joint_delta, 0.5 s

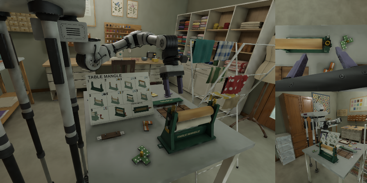R joints -28 108 82 120 74 65 -17, 580 -320 273, 4 -39 -92, -97 -22 5, 76. Torso joints 685. Base. Camera 211 -761 500, 36 85 -39, 93 -37 6

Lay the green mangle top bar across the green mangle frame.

R399503554499519500404500 B500500500
